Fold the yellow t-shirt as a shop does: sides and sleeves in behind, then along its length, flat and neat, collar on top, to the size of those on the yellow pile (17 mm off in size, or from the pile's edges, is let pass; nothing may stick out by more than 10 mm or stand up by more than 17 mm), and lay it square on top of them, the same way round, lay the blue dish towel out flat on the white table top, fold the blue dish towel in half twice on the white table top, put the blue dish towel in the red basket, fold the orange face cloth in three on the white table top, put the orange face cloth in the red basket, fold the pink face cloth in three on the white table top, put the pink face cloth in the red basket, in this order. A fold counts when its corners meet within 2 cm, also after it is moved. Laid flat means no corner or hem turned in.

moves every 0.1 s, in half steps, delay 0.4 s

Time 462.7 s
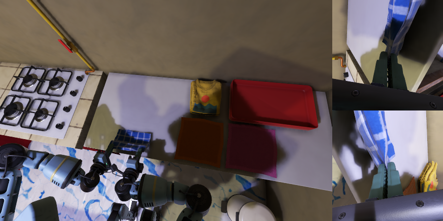C569 R446708273512559580509419558003e515675219 L404708280512558580491581442004e335641258

R505462537470500504500e495470515 L505460537469500506500e499458493
R506462536470500504500e482462520 L506462536467500505500
R507466534468500503500 L504464535467498505500
R505466533467500505500 L505466533470498504500
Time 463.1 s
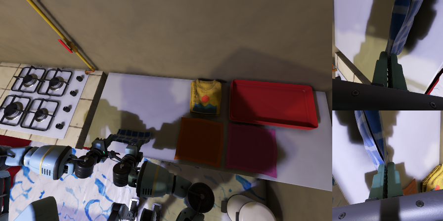C569 R448699281510575565511434575003e515666223 L405699288510575565489566426004e329631256

R505470533467502505500 L505470533470500504500
R505470533470500504500 L505472533469500506500
R506472531470500504500 L504472530467500505500
R506472531470500504500 L504472530469500506500
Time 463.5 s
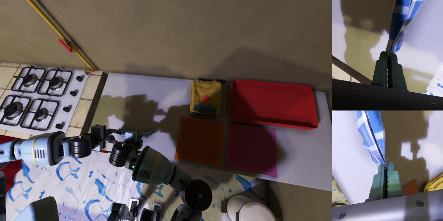C569 R449691289507589545513454588003e512657227 L407691296506589546487546412004e330624255

R505474528470500504500 L503472528470500504500
R505478524475500502500 L504478521476500505500
R503484517484502502500 L502486516483500503500
R501492507493502501500 L501492507
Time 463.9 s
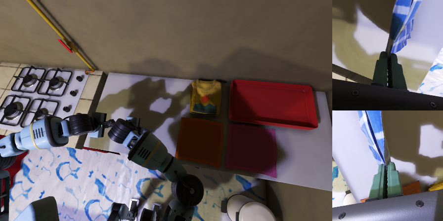C569 R450684296503597523515476596003e504651232 L408684302503597523486524404004e336623256

L501496503
hold
hold
hold
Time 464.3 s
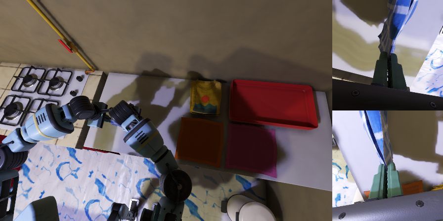C569 R450680300501600508515492599003e494645236 L408681306501600508485508402004e345625257

hold
L500500500498500499500
hold
hold
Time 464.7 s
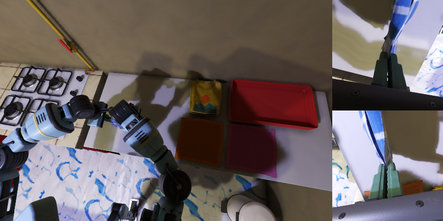C569 R450680300501600507516493598003e494645236 L409680307501600508485508401004e346625257

hold
hold
hold
hold
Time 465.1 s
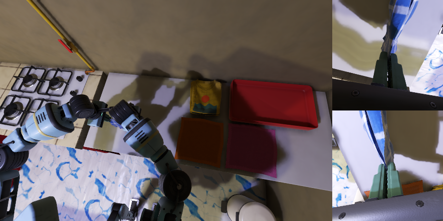C569 R450680300501600507516493598003e494645236 L409680307501600507485507401004e346625257

hold
hold
hold
hold
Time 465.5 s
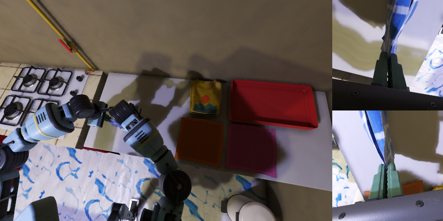C569 R450680300501600507516493598003e494645236 L409680307501600507485507401004e346625257

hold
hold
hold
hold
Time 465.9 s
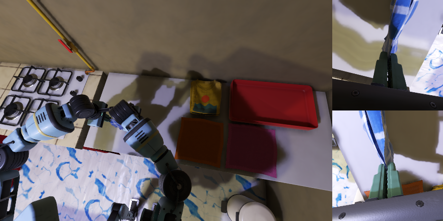C569 R450680300501600507516493598003e494645236 L409680307501600507485507401004e346625257

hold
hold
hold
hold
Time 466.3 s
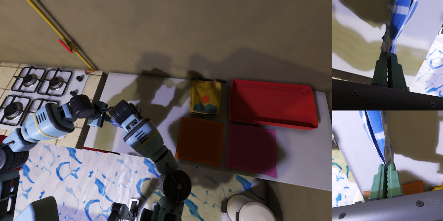C569 R450680300501600507516493598003e494645236 L409680307501600507485507401004e346625257

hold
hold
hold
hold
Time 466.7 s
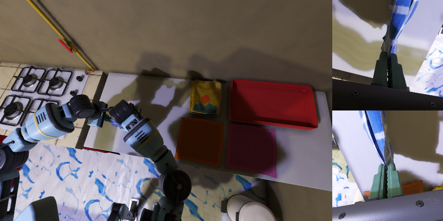C569 R450680300501600507516493598003e494645236 L409680307501600507485507401004e346625257

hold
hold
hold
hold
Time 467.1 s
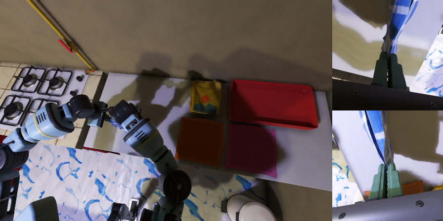C569 R450680300501600507516493598003e494645236 L409680307501600507485507401004e346625257

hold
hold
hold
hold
R501500503505500498500 L499500502506500501500
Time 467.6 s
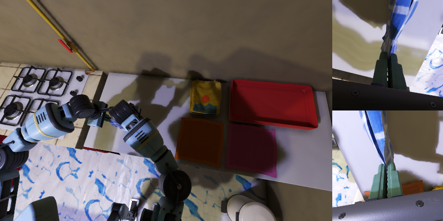C569 R450680300501600507516493598003e494645236 L409680307501600507485507401004e346625257

R502502505514500498500 L500502504514500498500e484486497
R501502507521498496500 L501502507523500497500
R500502509528498497500 L502500510528500495500
R502500510530500496500 L501500512528500495500
R502500510530500496500 L500502511528500495500
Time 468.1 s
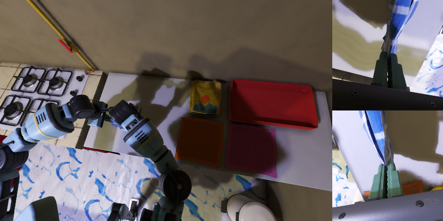C569 R450680300502600509516491598003e494645236 L409680307501600509485509402004e346625257

R500500511530500496500e527504488 L502502510530500496500
R501500512530500496500 L502500510531500494500
R502500510530500496500 L502498510531500494500
R500500509530500496500 L500500509530500496500
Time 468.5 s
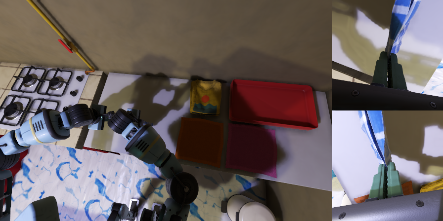C569 R451680302504597525514475596003e500648234 L409680309504597525486525404004e340622256

R502498510530500496500 L500498509530500496500
R502498510530500496500 L502498510530500496500
R500500509530500496500 L502500510530500496500e496496498
R500498509528500495500 L500500509528500495500
